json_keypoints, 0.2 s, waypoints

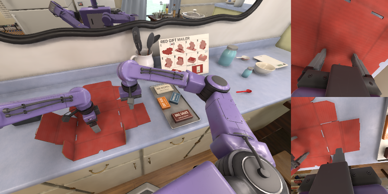R 485 -119 99, 0 5 -100, -11 -99 -5, 0. L 519 81 15, 0 0 -100, -100 -6 0, 83. Base. Camera 118 -33 552, 63 -29 -72, -42 -91 0
{"right": {"points": [484.9, -124.2, 219.2, 486.3, -108.6, 99.8, 484.0, -128.5, 98.9]}, "left": {"points": [519.0, 80.7, 134.7, 467.6, 77.8, 14.7, 570.7, 83.8, 14.8]}, "base": [0.0, 0.0, 0.000]}

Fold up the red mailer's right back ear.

{"right": {"points": [587.7, -164.9, 189.0, 590.5, -145.2, 70.2, 588.2, -165.0, 68.5]}, "left": {"points": [519.2, 80.8, 118.1, 466.5, 78.1, -1.6, 570.4, 84.3, -2.2]}}
